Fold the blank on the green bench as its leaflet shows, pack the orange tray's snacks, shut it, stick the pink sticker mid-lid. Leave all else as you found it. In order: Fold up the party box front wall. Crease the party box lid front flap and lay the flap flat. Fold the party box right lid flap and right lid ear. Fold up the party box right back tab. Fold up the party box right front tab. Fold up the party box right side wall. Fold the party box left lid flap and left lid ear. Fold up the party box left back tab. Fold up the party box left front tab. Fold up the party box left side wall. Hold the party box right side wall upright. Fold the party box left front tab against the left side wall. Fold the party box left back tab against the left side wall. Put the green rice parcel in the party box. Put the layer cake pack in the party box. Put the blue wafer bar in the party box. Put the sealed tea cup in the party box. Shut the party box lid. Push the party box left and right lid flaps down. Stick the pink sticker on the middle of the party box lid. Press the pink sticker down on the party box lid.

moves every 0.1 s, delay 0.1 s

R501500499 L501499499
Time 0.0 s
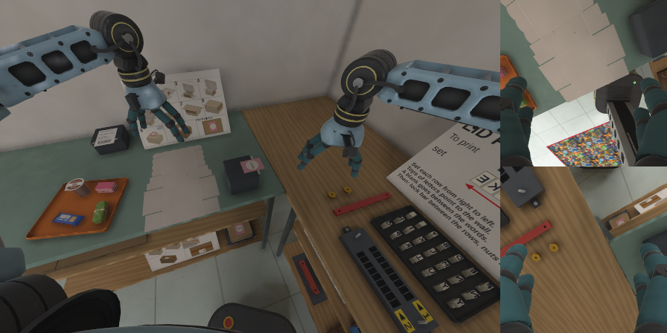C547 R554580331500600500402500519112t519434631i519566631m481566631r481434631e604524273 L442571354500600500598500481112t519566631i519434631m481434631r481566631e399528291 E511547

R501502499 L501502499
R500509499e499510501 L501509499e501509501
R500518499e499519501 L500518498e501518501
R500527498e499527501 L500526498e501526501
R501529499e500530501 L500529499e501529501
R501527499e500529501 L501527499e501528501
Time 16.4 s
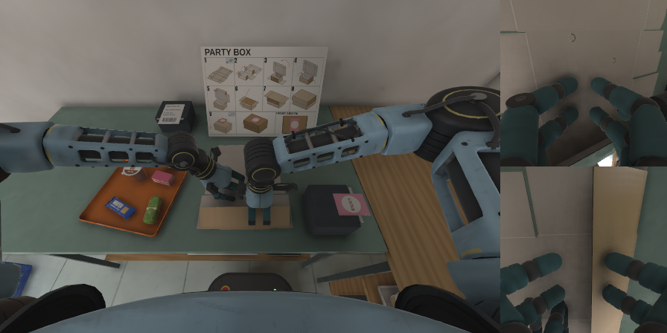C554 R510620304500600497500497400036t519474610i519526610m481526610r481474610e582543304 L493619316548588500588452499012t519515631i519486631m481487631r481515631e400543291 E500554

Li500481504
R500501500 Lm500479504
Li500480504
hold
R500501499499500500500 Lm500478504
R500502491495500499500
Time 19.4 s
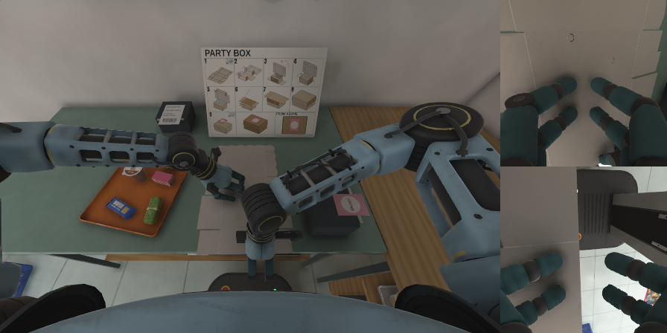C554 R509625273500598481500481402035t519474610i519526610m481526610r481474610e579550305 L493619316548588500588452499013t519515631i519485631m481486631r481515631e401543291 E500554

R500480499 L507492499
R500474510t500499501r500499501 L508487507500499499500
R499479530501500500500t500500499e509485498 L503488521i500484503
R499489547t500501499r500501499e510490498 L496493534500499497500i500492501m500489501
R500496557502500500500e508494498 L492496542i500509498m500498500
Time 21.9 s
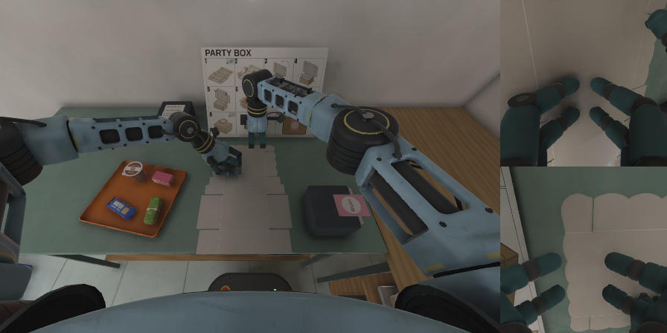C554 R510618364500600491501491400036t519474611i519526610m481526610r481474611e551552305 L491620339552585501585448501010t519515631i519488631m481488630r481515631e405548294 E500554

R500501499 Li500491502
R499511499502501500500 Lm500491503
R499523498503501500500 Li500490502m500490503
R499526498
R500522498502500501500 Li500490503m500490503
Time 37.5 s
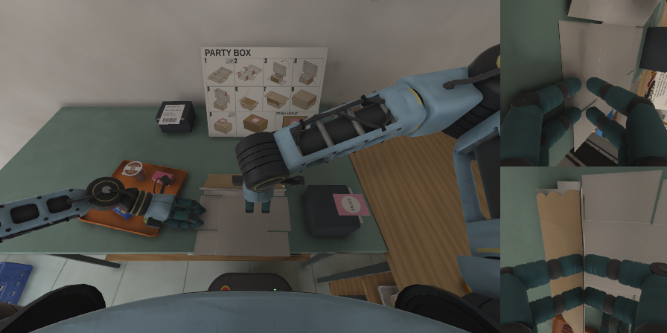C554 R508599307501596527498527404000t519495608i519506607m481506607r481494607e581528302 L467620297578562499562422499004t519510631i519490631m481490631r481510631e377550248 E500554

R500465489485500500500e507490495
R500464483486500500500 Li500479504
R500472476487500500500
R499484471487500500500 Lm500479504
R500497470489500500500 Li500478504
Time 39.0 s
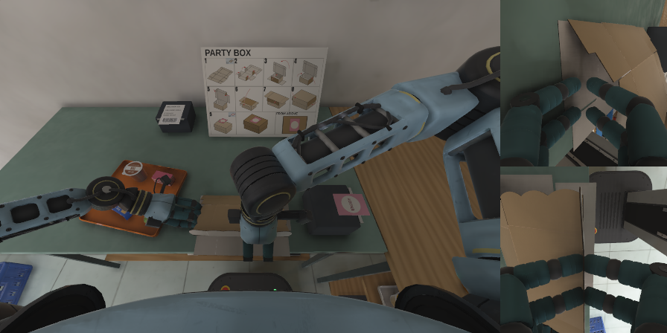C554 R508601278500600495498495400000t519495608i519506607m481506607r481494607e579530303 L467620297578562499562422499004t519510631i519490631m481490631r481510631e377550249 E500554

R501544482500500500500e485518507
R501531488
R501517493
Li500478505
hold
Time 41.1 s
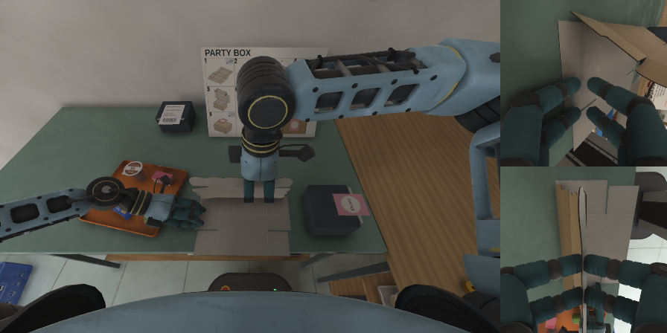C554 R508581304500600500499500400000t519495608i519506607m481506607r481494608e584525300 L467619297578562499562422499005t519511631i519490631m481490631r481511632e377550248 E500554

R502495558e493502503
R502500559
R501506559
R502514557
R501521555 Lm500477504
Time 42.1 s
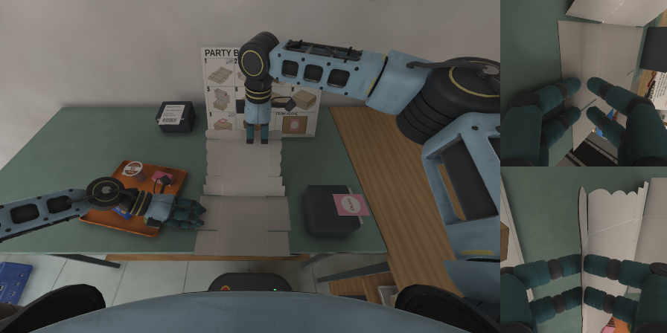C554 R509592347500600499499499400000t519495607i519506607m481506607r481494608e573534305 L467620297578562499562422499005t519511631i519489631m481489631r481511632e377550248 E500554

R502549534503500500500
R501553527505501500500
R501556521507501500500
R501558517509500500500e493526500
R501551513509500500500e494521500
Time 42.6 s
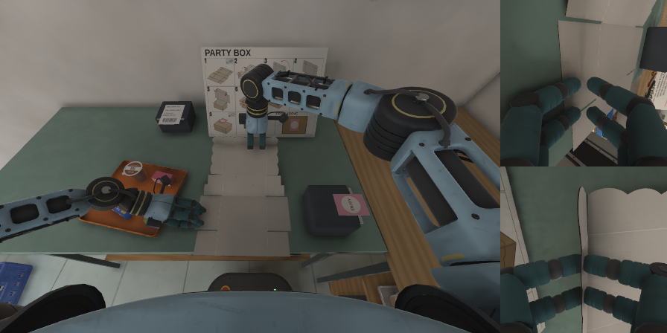C554 R509612359500600503498503400000t519495607i519506607m481506607r481494608e565544307 L467619297578562499562422499005t519511631i519489631m481489631r481511632e377550248 E500554

R501534508
hold
hold
hold
hold
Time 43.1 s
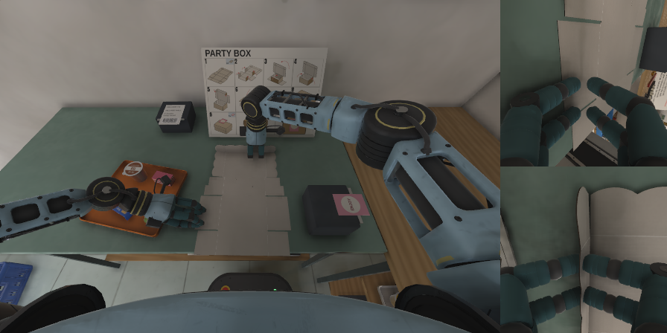C554 R509623362500600509499509400000t519495608i519506607m481506608r481494608e564550307 L467620297578562499562422499005t519511631i519489631m481489631r481511632e377550249 E500554

L498503499
L496500499
L495498499
L494495499
L492486499i500482503m500482503
L491478499i500485502m500485503
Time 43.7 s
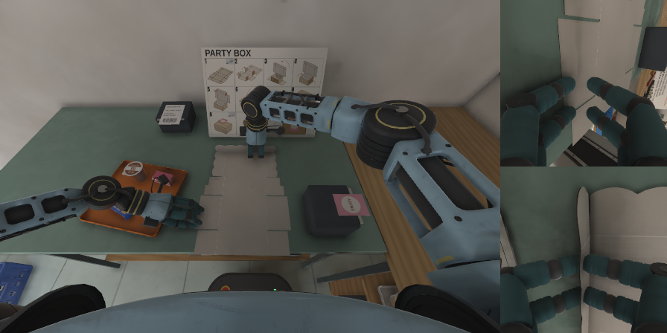C554 R509623362500600509499509400000t519495608i519506607m481506607r481494608e564550307 L466618297578562499562422499012t519511631i519482633m481482633r481511632e377550247 E500554

L493480499i500492502m500491502
R499500498 Li500509499m500509499
R494499497 Li500516497m500517497
R488500496500499500500m500492494r500508493 Li500517496m500517496
R484500495 Lm500512497
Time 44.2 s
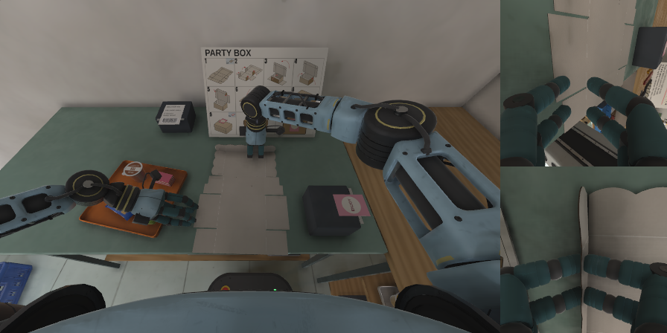C554 R508623362500600510498510400000t519495607i519506607m481506607r481494608e564550306 L463612296578562499562422499014t519511631i519481634m481481634r481511632e376549241 E500554

R482500495 Lm500506498
R487500496500499500500
hold
hold
hold
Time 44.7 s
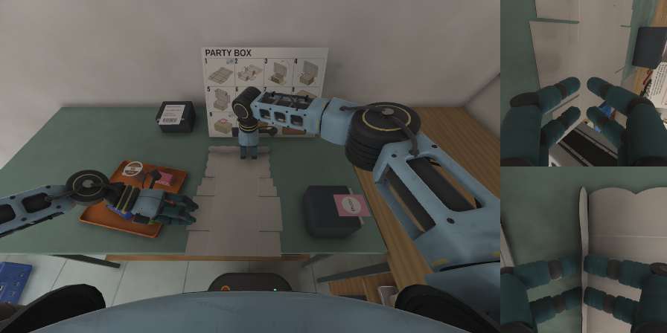C554 R503623361500600509500509400000t519495607i519506607m481506607r481494608e559551306 L463612296578562499562422499006t519511631i519489631m481489631r481511632e377549241 E500554

hold
hold
hold
R501499498 L501499499
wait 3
R501498497501500500500t500504497i500495497m500494497r500506495 L509499515500500504500t500504500i500497500m500496500r500504500
R501497496502500500500t500501499i500498499m500498499r500502498 L518499531500500508500
R501497496t500499500i500501500m500501500r500499500 L525499544501500511500i500497500
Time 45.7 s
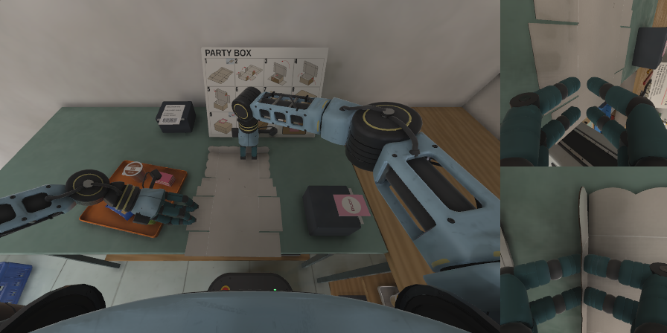C554 R503623360500600509500509400000t519495607i519506607m481506607r481494608e560551306 L464612297578563499563422499006t519511631i519489631m481489631r481511632e377549243 E500554

Rt500497500i500503500m500503500r500497500 L528499548501499512500e516497565
Rt500495500i500505500m500505500r500495500 L528498550501499512500e522492566
Rt500482500i500518501m500518500r500482500 L527498550501499513500
Rt500481502i500518503m500519502r500481502 L527498550501499513500
Rt500486502i500514503m500514502r500486502 L528498550501498513500
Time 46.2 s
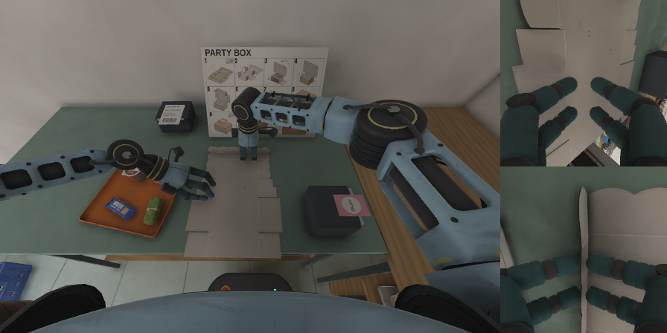C554 R503622359500599511500511401009t519488608i519512607m481512608r481488608e561550306 L474612316567574498574433499013t519515631i519486631m481485631r481515632e383547268 E500554

Rm500507502 L528499550501498513500
Rt500499501 L527499548501499512500
L520499534501499509500
hold
hold
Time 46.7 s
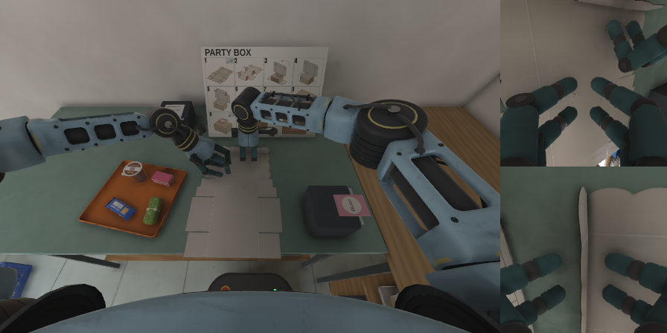C554 R503622359500599511500511401036t519474610i519526610m481526610r481474610e561550306 L483612335554584499584446500013t519515631i519486631m481485631r481515632e398544288 E500554

L501499501
hold
hold
hold
hold
R501498502504500500500 L501504499
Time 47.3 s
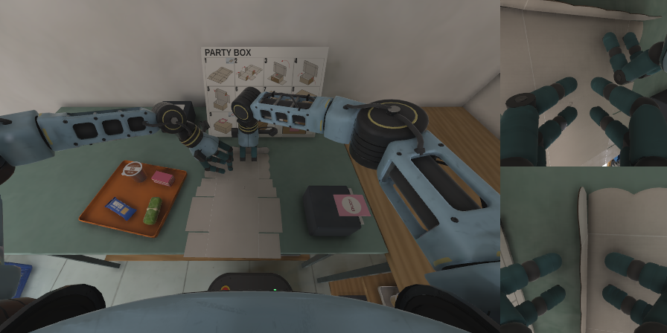C554 R503622359500599511500511401036t519474610i519526610m481526610r481474610e561550306 L484612337552585500585448500013t519515631i519486631m481485631r481515632e400544289 E500554

R501497506508500500500 L501510500
R501496508511500500500 L501514500500501500500
R502496509511501500500 L501516500
R502496509511501500500 L500516501
R501496510511501501500e503492500 L500515501
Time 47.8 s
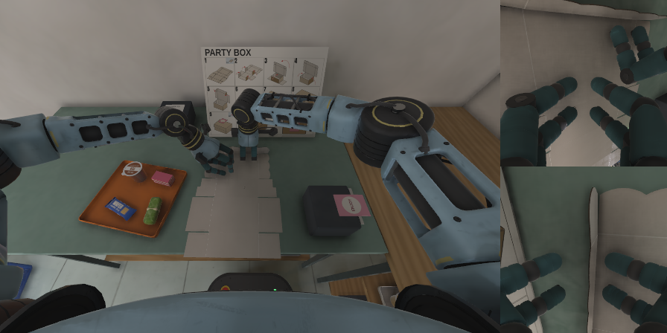C554 R503621362501598520500520402036t519474610i519526610m481526610r481474610e562548306 L485616338552585499585448499013t519515631i519486631m481485631r481515632e401546290 E500554

R501497516508500501500 L500511500501500500500
R501499521
R501503521502500500500 Lr500500499
R501507517 Li500497501
R501509512 Lm500496501
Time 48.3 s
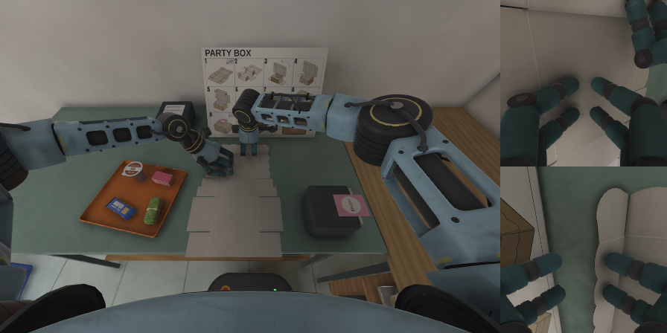C554 R503621369500596530499530404036t519474610i519526610m481526611r481474610e561548306 L484620338552585500585448499010t519515631i519488630m481488630r481515632e401547291 E500554

R501509510 Li500495502m500495502
R501507506
Li500494502m500494503
hold
Ri500501501m500501501 Li500493502m500493502
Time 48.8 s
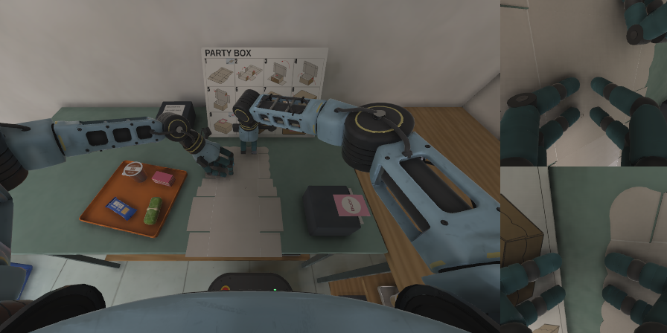C554 R503624373500595530499530405036t519474610i519526610m481526610r481474610e557551306 L484620338552585500585448499010t519515631i519488630m481488630r481515631e401547291 E500554

Li500493502m500493502
Lm500492502
Li500492502
Lm500492503
R501493500 Lm500491503
R501479500 Li500492502
R502473498499504501500m500501501 Li500491502
R504478496497510503500 Li500491503m500490503
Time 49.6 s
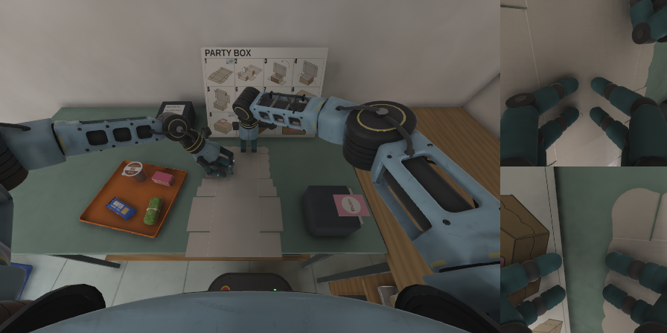C554 R503621373500595530499530405037t519474610i519527611m481527611r481474610e557550306 L484620338552585500585448499012t519515631i519487630m481487630r481515631e401547291 E500554

R506489494495517505500 Li500491503
R507496494494520506500 Li500491503m500490503
R507499493494522506500m500499499 Li500491503m500489503
R508499493494522506500
R508499493494522506500
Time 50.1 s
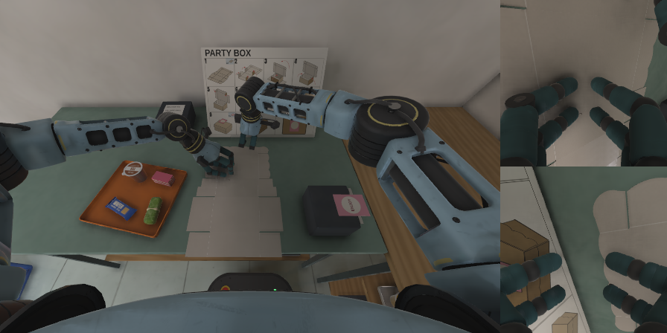C554 R505617371500597524474523406037t519474610i519527611m481527611r481474610e559548306 L484620338553585500585447499012t519515631i519486631m481487631r481515631e401547291 E500554

R508499493494522506500e504500501 Li500490503
R507500492493523506500e504500500
R508500493493523506500e506498499 Lm500489503
R508499493493522506500e506500500 Lm500488504
R508499493494522507500
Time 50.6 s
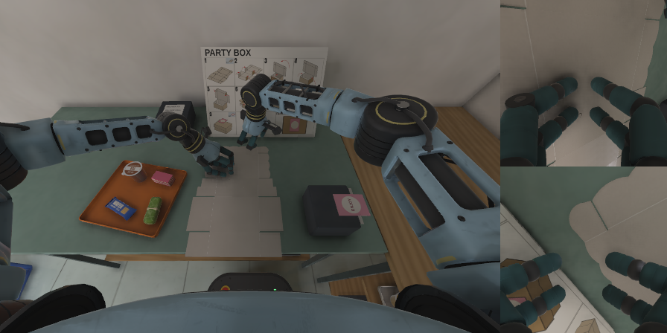C554 R508617368498599515444511418037t519474610i519527611m481526610r481474610e562548307 L484619338553585500585447499012t519515631i519486631m481486631r481515631e401547291 E500554

R508499493494522507500
R508500493493522507500 Li500490503
R507500493493522506500 Lm500488503
R508500493493522506500
R508500492493522506500 Li500490503m500487503
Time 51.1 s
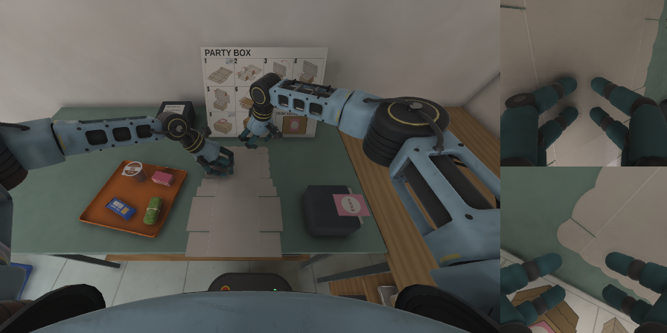C554 R511617366492599508421499439037t519474610i519527611m481526610r481474610e567548307 L484619339553585500585447499013t519515631i519486631m481486631r481515631e401547291 E500554

R508500492494522506500
R507499492494522506500
R508499493494523506500
R508500493493523507500e516500497
R508500493493522507500
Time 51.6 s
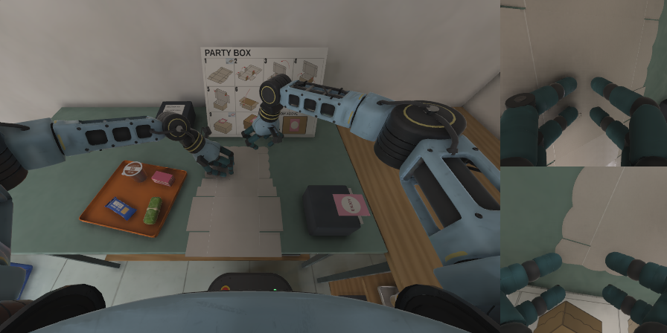C554 R514616363485599503406487468037t519474610i519527611m481526610r481474610e573550306 L484619339553585500585447499013t519515631i519485631m481486631r481515631e401547291 E500554

R508500493493522507500
R507500492493522506500 Lm500487503
R507500493494518505500
R504500496497512503500
R502499498
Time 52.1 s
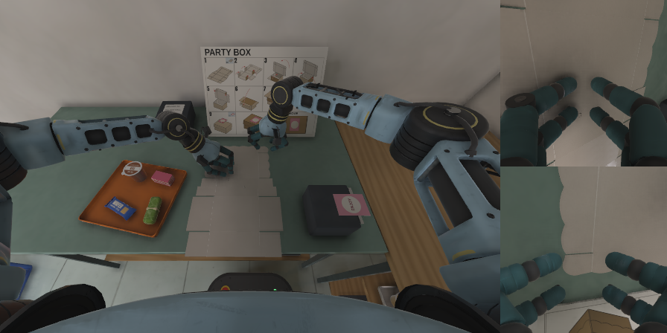C554 R516616360477597500403477497037t519474610i519527611m481526610r481474610e580549305 L484619339552585500585448499013t519515631i519485631m481486631r481515631e401547291 E500554

Lm500486503
hold
hold
R499513498499497501500
R499525498499496501500
R499528498499496501500
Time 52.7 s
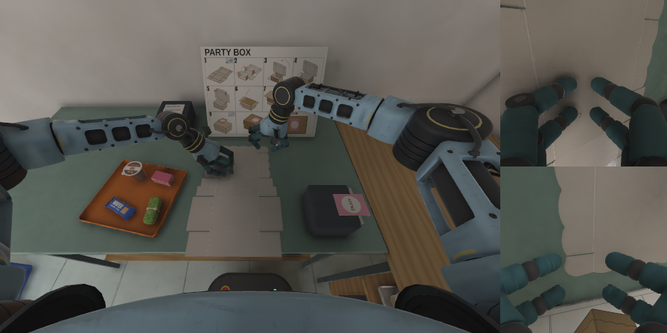C554 R517617360476597500403476500037t519474610i519527611m481526610r481474610e581550304 L484619339552585500585448499013t519515631i519485631m481486631r481515631e401547291 E500554

R499521498
R496512499
R493505499
R490502499r500499501
R489501499t500499501
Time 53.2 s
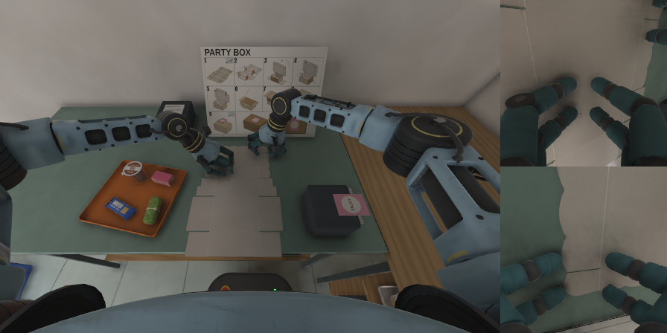C554 R515624359475597498403475497036t519474610i519527611m481526610r481475610e579554304 L484619339552585500585448499013t519515631i519485631m481486631r481515631e401547291 E500554

R492496500
R493490499499500501500e495494502
R492486499 L500505499i500492502
R491483499498500501500
R488484498t500502499i500497499m500497499r500503499
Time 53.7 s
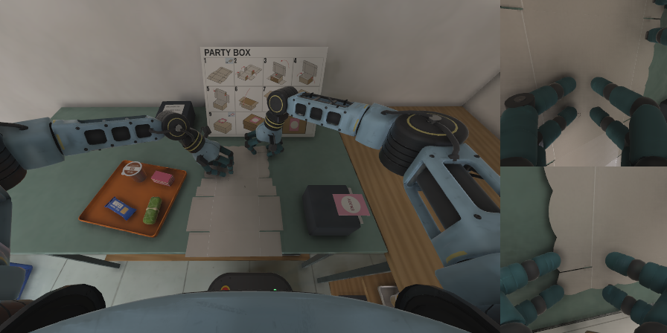C554 R513622359475597498403475497038t519473612i519527611m481526610r481472612e577553305 L484619339552585500585448499014t519515631i519484631m481485631r481515631e400547291 E500554

R486486498498501500500t500504499i500495498m500495498r500506498
R484490499 Li500493502m500488502
R482493499498502500500 Li500494502
R481497499t500504498i500496498m500496498r500504498
R481500499499502501500t500503498i500497498r500503498
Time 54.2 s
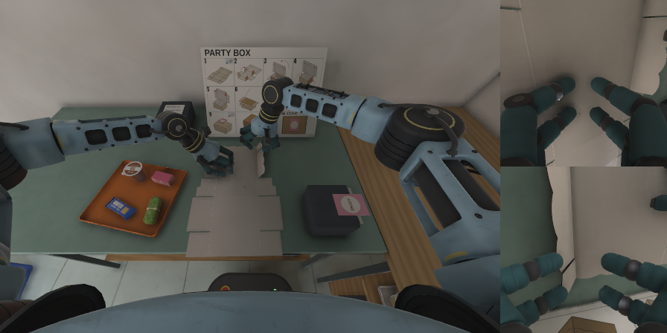C554 R509616360476597497403476499031t519476610i519522609m481522609r481477610e573551306 L484619339552585500585448499015t519515631i519484631m481484631r481515631e401547291 E500554

R482502500500502501500t500499500i500501500m500499500r500499500 Lm500489503
R483504500501503500500t500497502i500503502m500504502r500497501 Li500494502
R484507500501502495500i500504502
R486510500501502490500t500497502m500505502r500497501
R488512500501501486500t500497502i500502501
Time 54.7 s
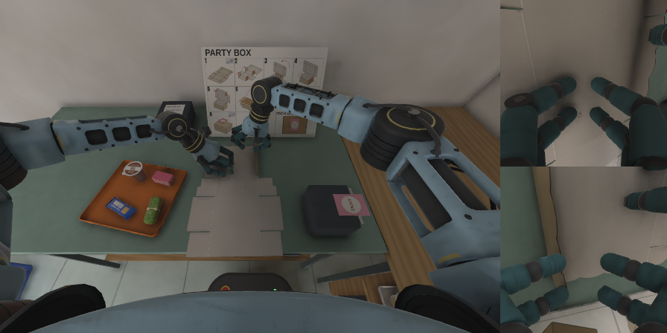C554 R501617360476597497403477502029t519478608i519523609m481522609r481477609e566552307 L484619339552585500585448499014t519515631i519485631m481485631r481515631e401547291 E500554

R492512500501501486500r500498501
R494512500502501486500 Li500494503
R495511499502500487500t500498501i500502501m500502501r500498501
R496507499501500491500
Ri500502500
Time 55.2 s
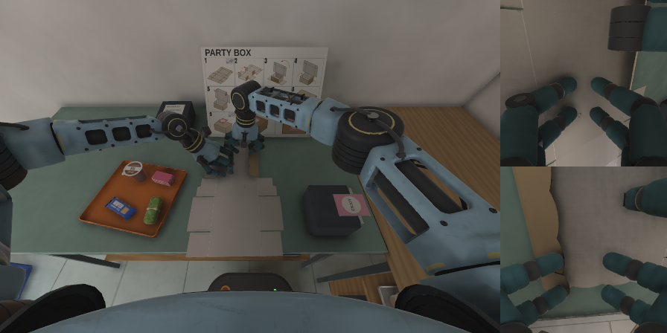C554 R498622360495600498400495503034t519475610i519525610m481525610r481475610e552552305 L484619339552585500585448499013t519515631i519485631m481485631r481515631e401547291 E500554

Rt500499500
hold
Li500493502m500489504
hold
R504500500500500497500
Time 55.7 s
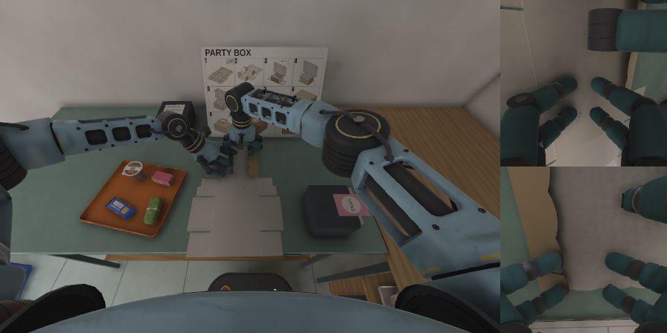C554 R498623360499600498400500503037t519473611i519526611m481526611r481474611e548553305 L484619339552585500585448499013t519515631i519486632m481485631r481515631e401547291 E500554

R509501499501499491500
R514501499501499487500
R517501499501498484500
R519501499500498483500 Li500493501m500489503
R519501499500498482500
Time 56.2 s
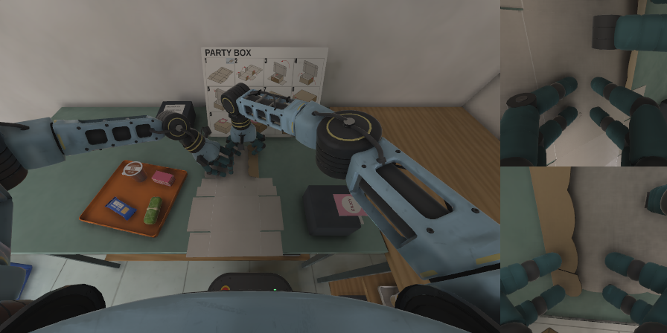C554 R502623360513599499401513502037t519473611i519526611m481526611r481474611e545553304 L484619339552585500585448499013t519515631i519486632m481486631r481515631e401547291 E500554

R518500498500498485500
R518499498501499490500
R517499498
R517498499e516491507
R517498499e516491507
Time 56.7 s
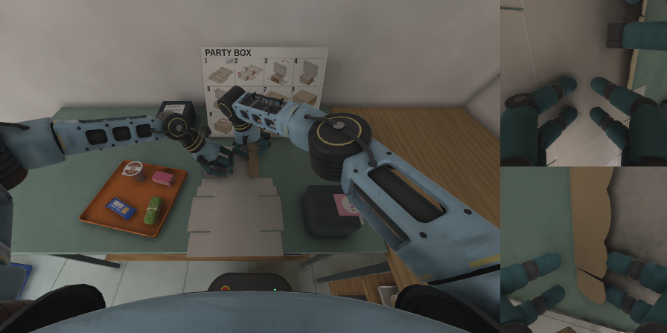C554 R509623360529596500404529500037t519473611i519526611m481527611r481474611e542554303 L484619339552585500585448499013t519515631i519485631m481486631r481515631e401547291 E500554

R517497499e517493506 Lm500488503
R517496499499500503500e524492506
R517494499499500508500e535491507
R515494491500500513500e550489508
R510496476500500516500e561488505
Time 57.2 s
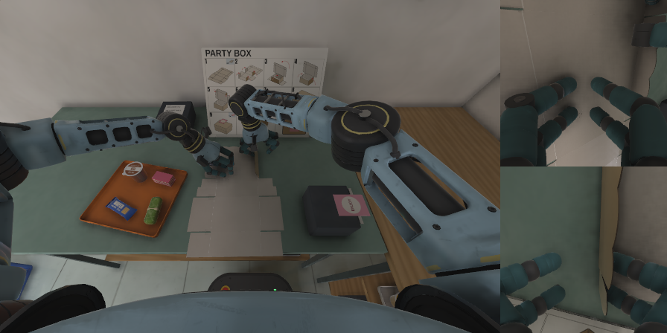C554 R516622359525597500403525500037t519473611i519526611m481527611r481474611e551550306 L484619339552585500585448499013t519515631i519485631m481486631r481515631e401547291 E500554

R510499470500500515500e557490502
R516502476
R519502487 Li500494502
hold
hold
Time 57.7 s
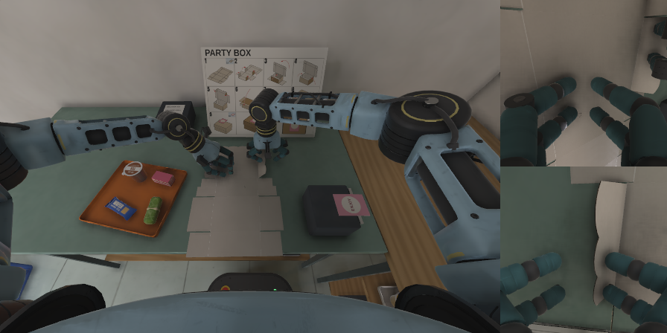C554 R520622352510599501401510500037t519473611i519526611m481527611r481474611e572546306 L484619339552585500585448499014t519515631i519485631m481485631r481515631e401547291 E500554

R503501499
hold
hold
hold
Li500495502
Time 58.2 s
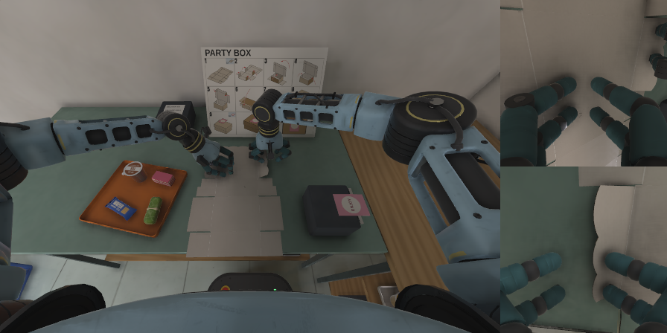C554 R522622351510599500401510500037t519473611i519526611m481527611r481474611e574546306 L484619339552585500585448499014t519515631i519485631m481485631r481515631e401547291 E500554

hold
R499496500500500503500m500499499 L503500499
R497488500500500508500 L508490499
R495479500500500513500 L512483492
R495473499500500516500 L511484476500500501500i500499501e497487497
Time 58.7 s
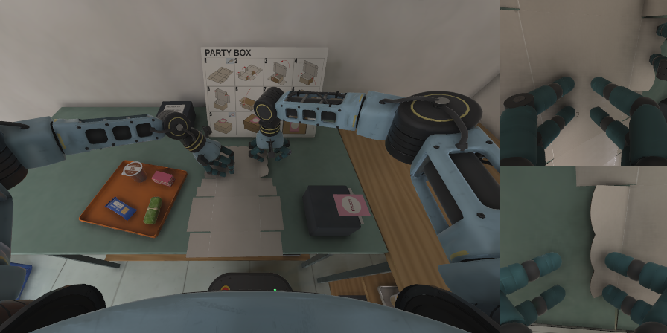C554 R521620351506600500400506500037t519473611i519526611m481526610r481474611e575545305 L485618338552585500585448499017t519515631i519482632m481480633r481515631e401547291 E500554

R495472491500500516500m500501501 L507490459500500502500i500503499m500503499e490486491
R497476475500500514500 L504496448i500504498m500509497e486487487
R500482459500500512500 L502499444500500502500i500504498m500510497
R502486448499500510500e540492483 L502499442500500502500
R503487443499500509500e539492481 L503500442500500502500
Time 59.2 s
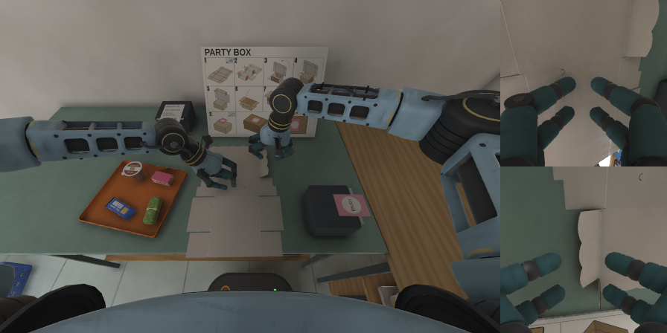C554 R519611343486599501401486500037t519473611i519526611m481527611r481474611e588543302 L488614322550586501586450499014t519515631i519484631m481483632r481515631e397541287 E500554

R503487442499500509500 L503500442499500502500
R503497448499500508500 L502502449499500502500
R502518465 L501507465
R501533481 L501512482
R500530493 L500516494
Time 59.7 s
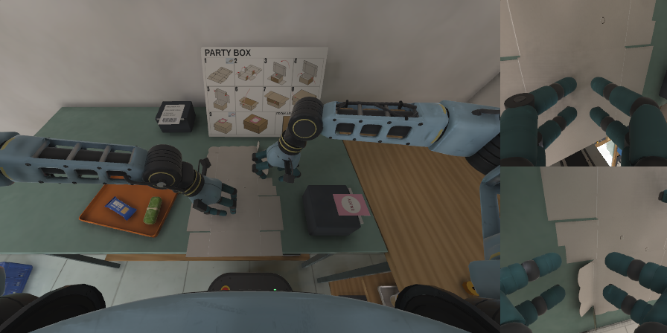C554 R519610325475597501403475500037t519473611i519526611m481527611r481474611e601542295 L488616303548588501588452500013t519515631i519485631m481485631r481515631e393540283 E500554

L500515498
L500510499
hold
Li500498501
Lm500497502
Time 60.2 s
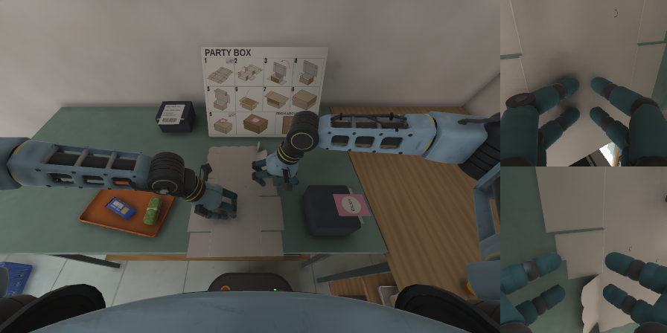C554 R519616324475597500403475500037t519473611i519526611m481527611r481474611e602545295 L488620302548588500588452500011t519515631i519488630m481488630r481515631e394542284 E500554

Li500496502m500496502
Lm500495502
R502510500500499500500 Li500495503m500494503
R503522501500498500500 Li500494503
R503526501 Lm500493503
R501521501 Li500493503m500492503
R498513500
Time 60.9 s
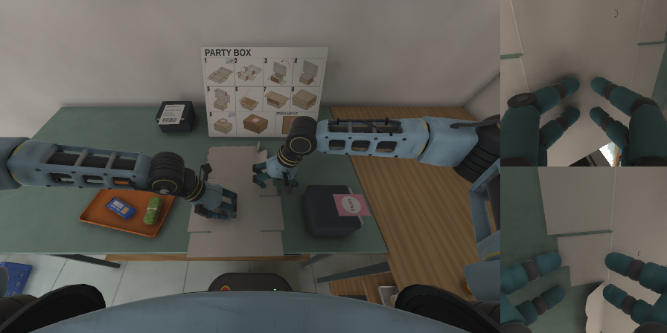C554 R520622324475597499403475499037t519473611i519526611m481527611r481474611e601548295 L488620302548588500588452500010t519515631i519488630m481488630r481515631e394542284 E500554

R494506499 Li500492503m500491503
R492502499e492499505
R490501499e492499505 Li500492502m500491502
R490495499r500499501e494496504 Li500492502m500490502
R491487499500500501500 Li500492502
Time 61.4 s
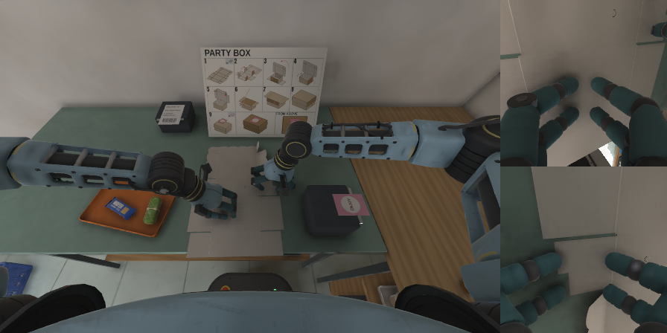C554 R518625325476597499403476498037t519474611i519526611m481527611r481474610e599549297 L488620302548588500588452499012t519515631i519487631m481487631r481515631e393542284 E500554

R490480499
R489476498 Lm500491503
R485476498t500502498
R482479498 Li500492502
R481481499500500502500 Li500492503
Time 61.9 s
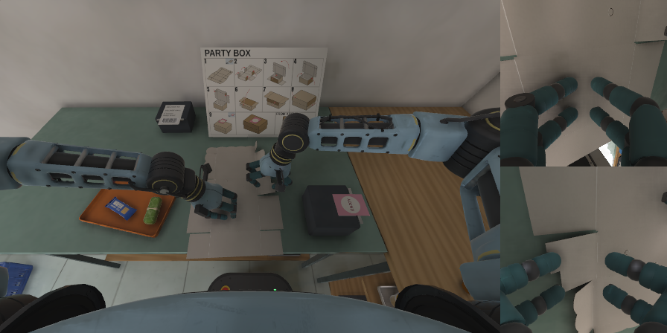C554 R514618324475597499403475498037t519473611i519526611m481527611r481473611e597546298 L488620302548588500588452500012t519515631i519486631m481486630r481515631e394542284 E500554

R480484500500500505500
R478488499500500508500 Li500491503m500490503
R477492499500500509500 Lm500490503
R476497499500500509500e492504504 Lm500490504
R476501499500500509500
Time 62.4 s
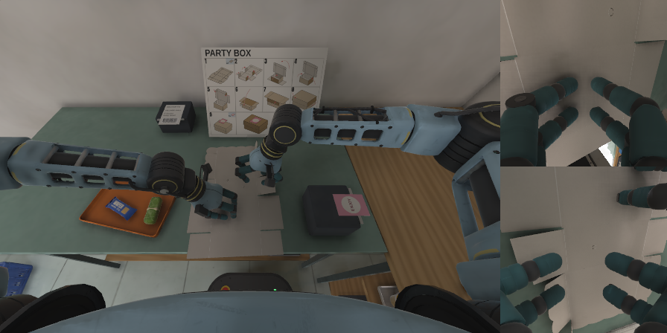C554 R506612324469595499405469498036t519474610i519526611m481527611r481473611e594546300 L488620302548588500588452500012t519515631i519486631m481486630r481515631e394542284 E500554

R477507499500500507500 Li500490503m500489504
R480512499
R483518499 Li500490503
R487522499
R494520499500500495500
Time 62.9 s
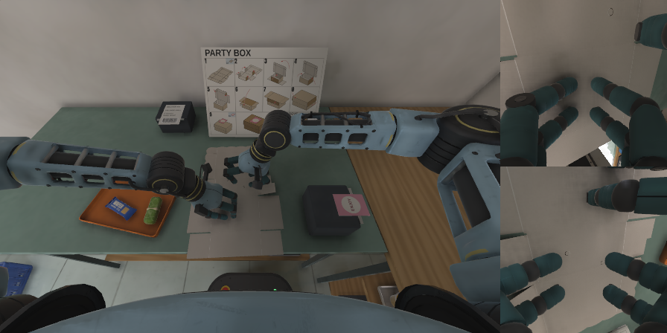C554 R496615324461592499408461498036t519474610i519526611m481527611r481473611e589549302 L488619302548588500588452499012t519515631i519486631m481486631r481515631e394542284 E500554

R501515500501500488500
R506510500501500482500 Li500490503m500488503
R509507500501500479500
R510506500501501478500e470486508
R510506500501500478500e467487507
